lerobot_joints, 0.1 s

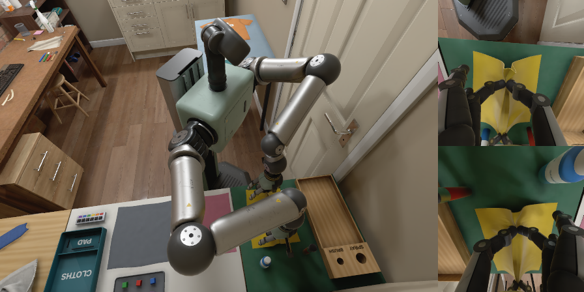R joints 121 51 -122 122 -71 10 -61, 461 -260 67, 3 2 -100, -79 -61 -4, 0, tips 0 2 142, 23 78 145, 0 18 144, -23 77 145. L joints 121 -12 -109 107 -58 21 67, 354 -118 68, 2 2 -100, 79 61 3, 0, tips 0 0 142, 23 -78 145, 0 -16 144, -23 -78 145. Torso joints 628. Base. Camera 401 -512 917, -34 47 -81, 85 52 -6
{"right_j1.pos": 120.6, "right_j2.pos": 50.9, "right_j3.pos": -122.5, "right_j4.pos": 121.5, "right_j5.pos": -71.4, "right_j6.pos": 10.4, "right_j7.pos": -60.5, "right_grip.pos": 0, "right_thumb_x.pos": 0.0, "right_thumb_y.pos": 2.4, "right_thumb_z.pos": 142.2, "right_index_x.pos": 23.0, "right_index_y.pos": 77.6, "right_index_z.pos": 145.0, "right_middle_x.pos": 0.0, "right_middle_y.pos": 17.6, "right_middle_z.pos": 144.0, "right_ring_x.pos": -23.0, "right_ring_y.pos": 77.4, "right_ring_z.pos": 145.1, "left_j1.pos": 121.3, "left_j2.pos": -11.7, "left_j3.pos": -109.1, "left_j4.pos": 107.4, "left_j5.pos": -58.4, "left_j6.pos": 21.0, "left_j7.pos": 67.4, "left_grip.pos": 0, "left_thumb_x.pos": 0.0, "left_thumb_y.pos": 0.1, "left_thumb_z.pos": 142.4, "left_index_x.pos": 23.0, "left_index_y.pos": -77.9, "left_index_z.pos": 145.3, "left_middle_x.pos": 0.0, "left_middle_y.pos": -16.2, "left_middle_z.pos": 143.8, "left_ring_x.pos": -23.0, "left_ring_y.pos": -77.9, "left_ring_z.pos": 145.3, "t1.pos": 627.7, "forward.pos": 0.0, "left.pos": 0.0, "turn_left.pos": 0.0}

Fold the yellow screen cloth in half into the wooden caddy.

{"right_j1.pos": 124.7, "right_j2.pos": 49.5, "right_j3.pos": -121.2, "right_j4.pos": 120.3, "right_j5.pos": -73.7, "right_j6.pos": 15.5, "right_j7.pos": -60.4, "right_grip.pos": 0, "right_thumb_x.pos": 0.0, "right_thumb_y.pos": 26.2, "right_thumb_z.pos": 125.1, "right_index_x.pos": 23.0, "right_index_y.pos": 78.2, "right_index_z.pos": 145.2, "right_middle_x.pos": 0.0, "right_middle_y.pos": -19.4, "right_middle_z.pos": 122.8, "right_ring_x.pos": -23.0, "right_ring_y.pos": 78.2, "right_ring_z.pos": 145.2, "left_j1.pos": 124.5, "left_j2.pos": -9.0, "left_j3.pos": -106.6, "left_j4.pos": 107.5, "left_j5.pos": -60.2, "left_j6.pos": 25.1, "left_j7.pos": 65.8, "left_grip.pos": 0, "left_thumb_x.pos": 0.0, "left_thumb_y.pos": -23.3, "left_thumb_z.pos": 125.4, "left_index_x.pos": 23.0, "left_index_y.pos": -77.5, "left_index_z.pos": 145.5, "left_middle_x.pos": 0.0, "left_middle_y.pos": 20.9, "left_middle_z.pos": 121.3, "left_ring_x.pos": -23.0, "left_ring_y.pos": -77.5, "left_ring_z.pos": 145.5, "t1.pos": 626.7, "forward.pos": 0.0, "left.pos": 0.0, "turn_left.pos": 0.0}
